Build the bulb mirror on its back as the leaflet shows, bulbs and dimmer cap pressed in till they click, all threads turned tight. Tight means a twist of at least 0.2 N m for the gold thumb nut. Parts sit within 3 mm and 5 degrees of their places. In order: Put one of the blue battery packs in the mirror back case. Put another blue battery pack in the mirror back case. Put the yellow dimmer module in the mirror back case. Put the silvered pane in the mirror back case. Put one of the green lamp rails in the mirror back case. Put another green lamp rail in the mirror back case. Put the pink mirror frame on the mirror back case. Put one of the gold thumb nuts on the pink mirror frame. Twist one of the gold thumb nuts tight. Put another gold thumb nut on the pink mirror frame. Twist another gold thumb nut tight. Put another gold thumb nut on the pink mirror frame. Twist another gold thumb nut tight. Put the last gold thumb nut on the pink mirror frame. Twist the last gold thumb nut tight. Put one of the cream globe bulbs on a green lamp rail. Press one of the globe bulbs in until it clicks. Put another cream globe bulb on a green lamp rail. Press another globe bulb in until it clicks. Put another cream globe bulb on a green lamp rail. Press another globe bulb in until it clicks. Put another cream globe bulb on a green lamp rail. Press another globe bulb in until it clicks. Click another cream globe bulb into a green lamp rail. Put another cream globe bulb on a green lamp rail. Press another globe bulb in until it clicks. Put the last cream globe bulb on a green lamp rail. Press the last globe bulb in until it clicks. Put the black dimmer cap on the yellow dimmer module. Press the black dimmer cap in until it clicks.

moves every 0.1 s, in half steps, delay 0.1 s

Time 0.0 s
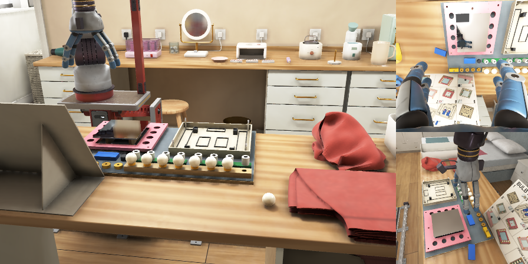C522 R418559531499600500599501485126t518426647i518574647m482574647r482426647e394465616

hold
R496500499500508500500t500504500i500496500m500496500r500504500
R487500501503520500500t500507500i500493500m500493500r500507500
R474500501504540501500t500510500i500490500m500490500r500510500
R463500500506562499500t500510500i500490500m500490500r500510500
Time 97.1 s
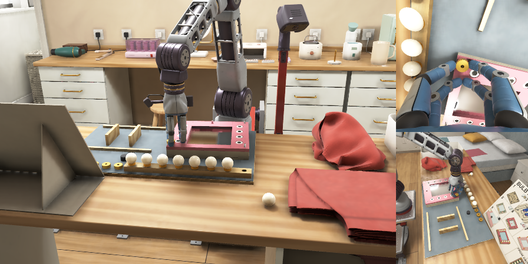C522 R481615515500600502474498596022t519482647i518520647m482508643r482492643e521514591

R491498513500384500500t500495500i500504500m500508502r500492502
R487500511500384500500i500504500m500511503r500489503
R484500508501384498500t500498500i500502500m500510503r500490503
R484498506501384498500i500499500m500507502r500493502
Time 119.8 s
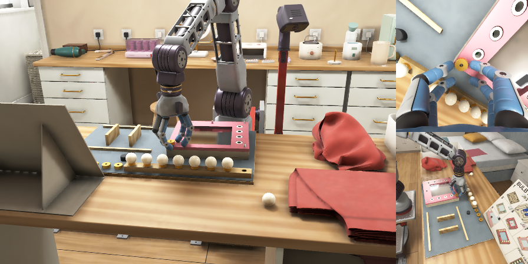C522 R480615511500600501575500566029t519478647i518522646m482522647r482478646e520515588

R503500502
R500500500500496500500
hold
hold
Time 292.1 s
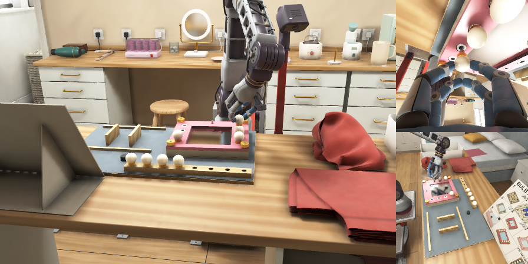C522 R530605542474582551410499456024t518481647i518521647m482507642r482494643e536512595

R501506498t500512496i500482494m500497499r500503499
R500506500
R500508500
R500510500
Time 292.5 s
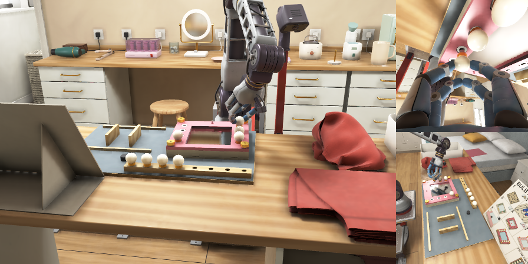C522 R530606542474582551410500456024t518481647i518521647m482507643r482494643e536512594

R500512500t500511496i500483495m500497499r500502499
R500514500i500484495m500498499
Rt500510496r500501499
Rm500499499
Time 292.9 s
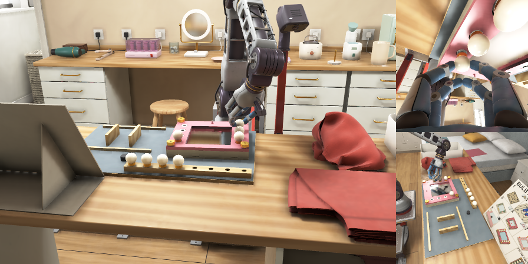C522 R530609542474582551410500456024t518481647i518521647m482507643r482494643e536513593

Ri500485495m500499500
Ri500484494
R500502500t500508497i500487496m500498499r500502499
R500504500t500503499i500495499m500499499r500501500
R500506500t500499500i500501500m500500499r500499500
Rm500501500
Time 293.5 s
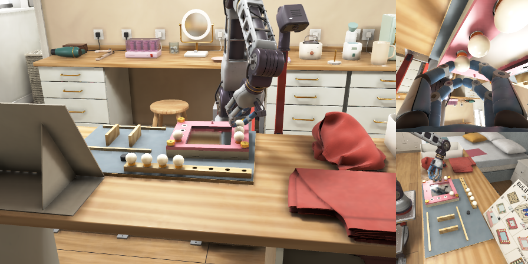C522 R530609542474582551410500456025t518480647i518522647m482507643r482493643e536513593

R500498500t500499500i500501500m500501500r500498500
R497486500i500501500m500502500
R492476497t500497500i500503500m500504501r500497501
R483476493t500494500i500506500m500511502r500489502
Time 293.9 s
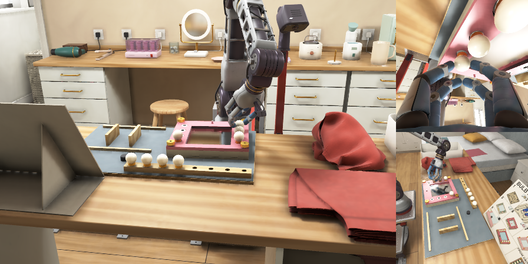C522 R530608542474582551410500456028t518479647i518523647m482509643r482492643e536513593

R474480488t500493500i500507500m500515503r500484503
R471490486i500504500m500514503r500484503
R474500488i500501499m500510502
R484508491i500499499m500506501r500494501
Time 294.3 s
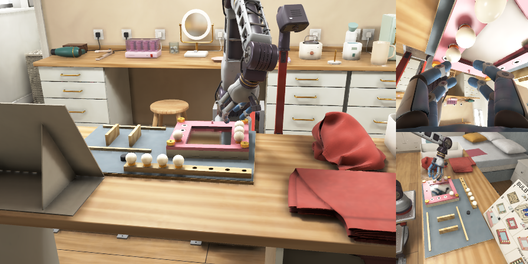C522 R525604540475582551410500456041t518472647i518529647m482522645r482478646e535512594

R495512496
R500518500r500498500
R500520500t502502499
R498520499t502503499
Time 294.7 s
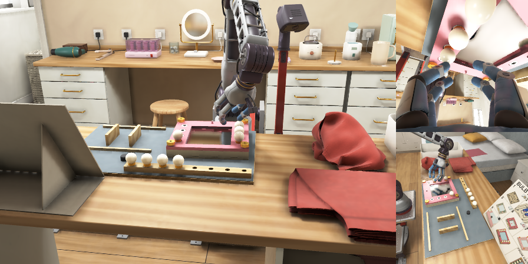C522 R523605539475582551411501455042t516470647i518528646m482527646r482473647e535513592

R498520499t502504500
hold
R498518499t504505501
hold
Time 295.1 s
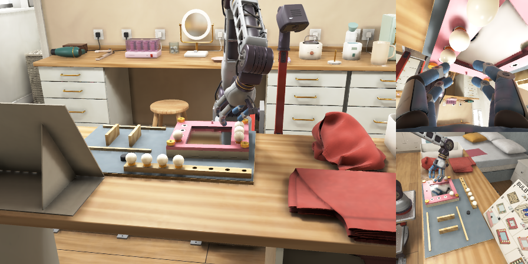C522 R524606539476582552411503455042t516470646i518528646m482527646r482472647e534513591

Rt505505501
R498516499t505505501
R498504499
R497492498497502508500t505506500
R494482488497510508500
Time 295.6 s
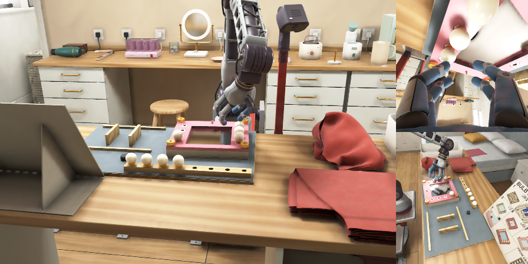C522 R523605539476582552411502455042t519470648i518528646m482527646r482472647e534513592

R487474473498520506500
R470476453500540503500t499500499
R450480437500560500500t498497500
R441488425500570500500t497496500
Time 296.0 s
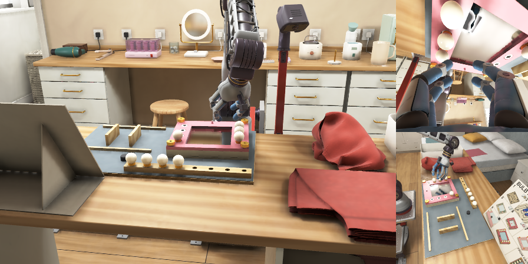C522 R517600530490582556402500482037t520475646i518528646m482527646r482472647e531515583

R437492423502574501500
R436498422502576501500
R436502422500576500500
R437504423500576500500
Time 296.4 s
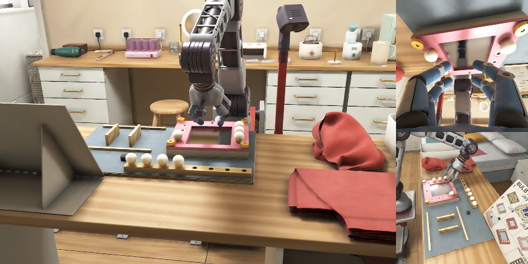C522 R504599513521582553407500538040t518472647i518528646m482527646r482472647e519523567

R436508424502576501500
R438514426500574500500
R441520428499572502500
R448526438499564502500
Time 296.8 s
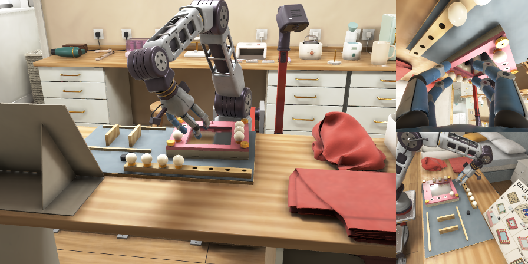C522 R492602496546582534441499581040t518472647i518528646m482527646r482472647e505531558

R459532451500552500500
R477530471500530500500
R492524487499512502500
R500514497
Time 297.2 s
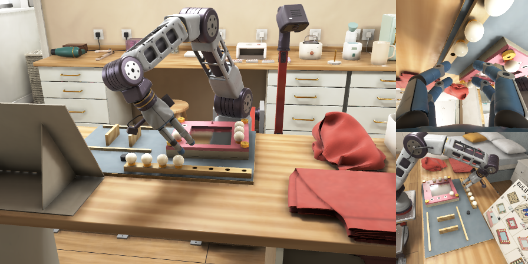C522 R486607489553582522463498593040t518472647i518528646m482527646r482472647e499535555

R500508500
hold
hold
hold
R500518500
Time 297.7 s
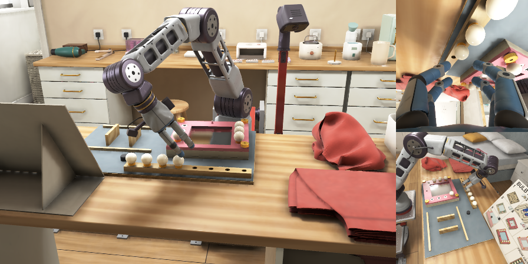C522 R486609489552582522464499593040t518472647i518528646m482527646r482472647e499535555

R500532503
R500536503
R500526500
R500516500
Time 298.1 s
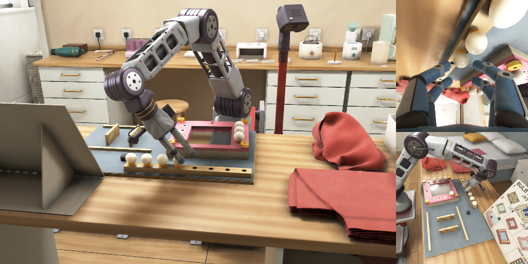C522 R486615489553582522464499593040t518472647i518528646m482527646r482472647e499536554

hold
R500500500
hold
Rt500502500i500498500m500499500r500502500
R500502500t500505500i500495500m500495500r500505500
Rt500508500i500492500m500492500r500508500
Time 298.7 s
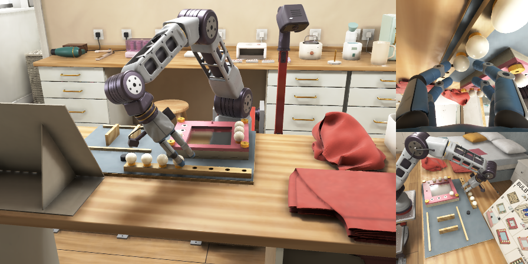C522 R486616489552582522464499593039t518473647i518527646m482527646r482473647e499536554

Rt500510500i500490500m500490500r500510500
Rt500504499i500494499m500495499r500506499
Rt500509496i500486495m500488495r500513495
Rt500515493i500477490m500481491r500519491
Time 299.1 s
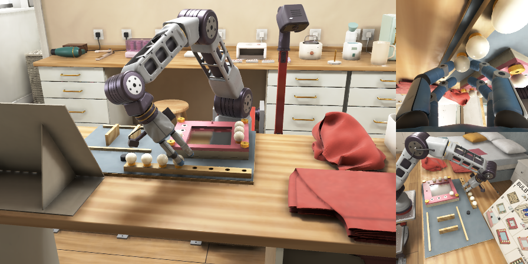C522 R486616489552582522464499593026t518479647i518521647m482518646r482482646e499536554

Rt500517493i500477490m500481492r500519491
Rt500518493i500476490r500514494
Rr500509497
R500498500t500517494m500492497
R500482500
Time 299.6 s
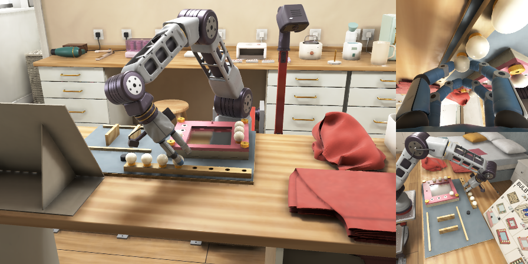C522 R486616489552582522464499593023t518481646i518520646m482506641r482495641e499536554

R500462503
R499446519500494500500
R498440540500486500500
R498442568500476500500
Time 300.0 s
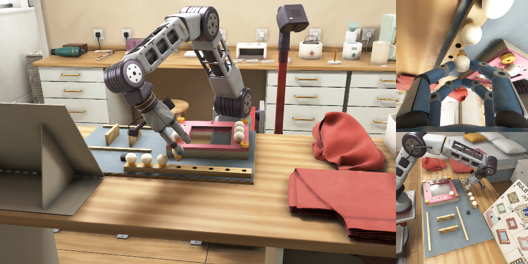C522 R486606493551582524459499591023t518481646i518520646m482506641r482495641e501533558

R499450590500470500500
R497458604500466500500
R498466609501464498500
R498476609503464500500
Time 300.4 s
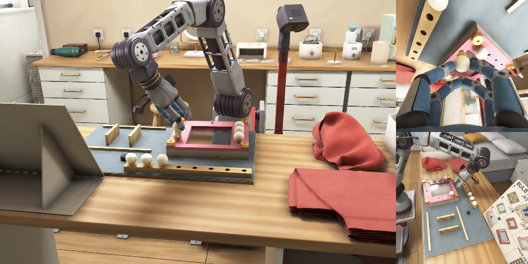C522 R485597512545583534441499581023t518481646i518520646m482506641r482495641e505525568

R498486605502464501500
R497502586500470500500
R498518565501478498500
R499536536503488500500
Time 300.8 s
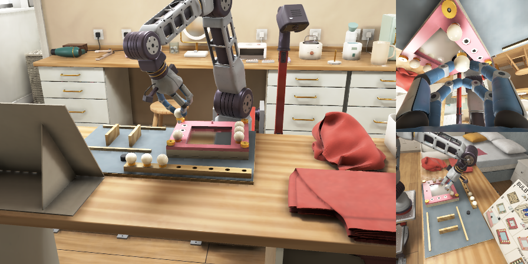C522 R485595532537582543424500566023t518481646i518520646m482506641r482495641e512518581

R499546512
R500540500
R500524500
R500512500
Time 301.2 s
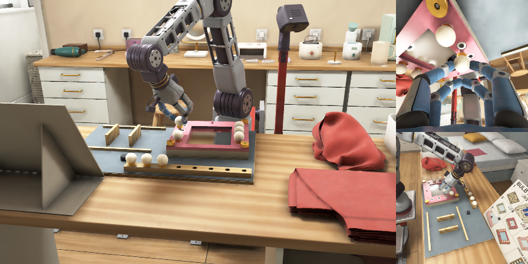C522 R485603536536582545422499563023t518481646i518520646m482506641r482495641e511518581

R498506499
hold
hold
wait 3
R502504501
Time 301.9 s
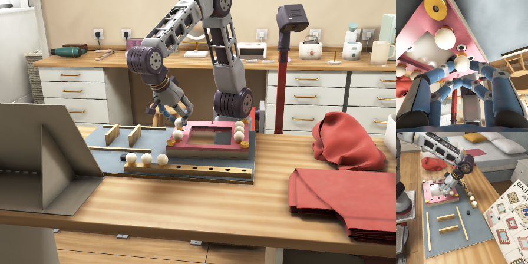C522 R485605535535582545422499563023t518481646i518520646m482506641r482495641e511518581

R502508501497498500500
R500508500
R500506500500500500500
R500508500
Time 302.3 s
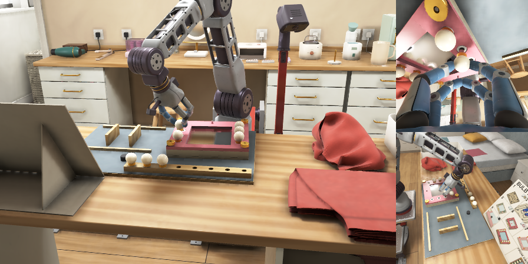C522 R485606535535582545422499562023t518481646i518520646m482506641r482495641e511518581

R500510500
R500512500
R500514500
hold
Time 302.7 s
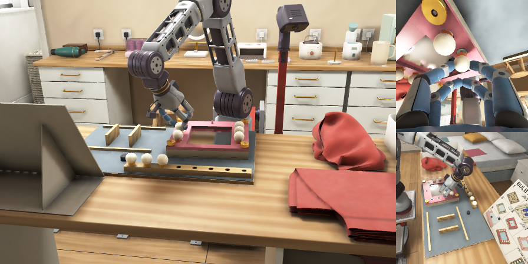C522 R485609536535582545422499562023t518481646i518520646m482506641r482495641e511519580

hold
hold
R500504500t500509497i500487496m500495498r500504498
R500506500t500499500i500499500m500499500r500501500
Ri500501500m500501500r500499500
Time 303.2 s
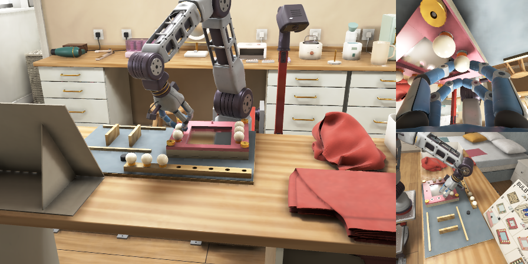C522 R485609536535582545422499562024t518480646i518520646m482506641r482494642e510519580

R500498500
R498488503t500500499i500501500m500501500r500499500
R494476505t500499500m500501500r500499500
R486474512t500495500i500504500m500505501r500495501
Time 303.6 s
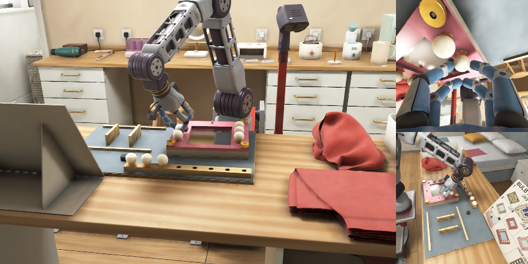C522 R485609536535582545422499562028t518479646i518522646m482508642r482493642e511519580

R479480519t500493500i500507500m500514503r500485503
R476490520i500506500m500516503r500483503
R478500516i500503500m500514503r500485503
R487508511m500509502r500491502
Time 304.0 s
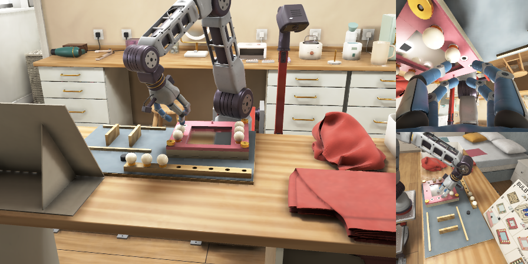C522 R481604539535582545422499563039t518473646i518527646m482518644r482482644e510518583

R496514505
R499518502t501502501m500503501
R500520500
R500520500t502504501r500499500
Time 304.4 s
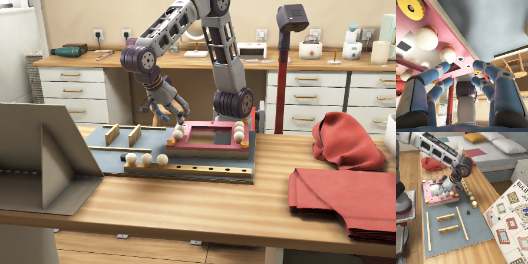C522 R479606540536582544422501562043t517469646i518528646m482527646r482473646e510518583

R499520502t502506500
hold
R499520502t503507500
hold
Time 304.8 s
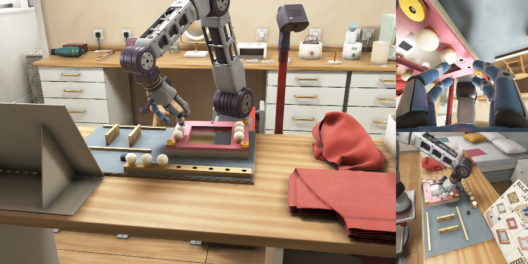C522 R479606540536583543422502562043t516469647i518528646m482528646r482473646e509518583

Rt503508500
R498518503
R498504503t504509500
R497492500
R497482488506504505500t504509499
